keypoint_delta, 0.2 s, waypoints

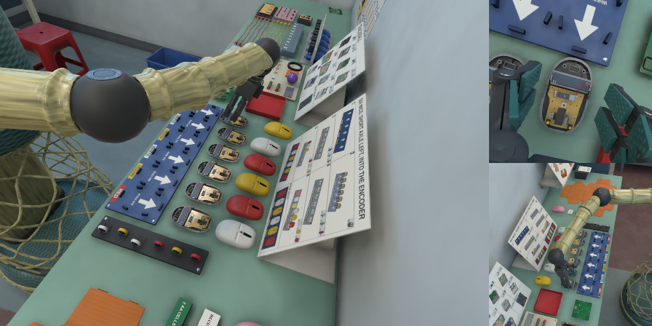R 39 575 747, -30 95 9, 28 -1 96, 73. Camera 632, 10 75 65, 99 -13 0

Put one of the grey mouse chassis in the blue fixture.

R502523500500501500500501500
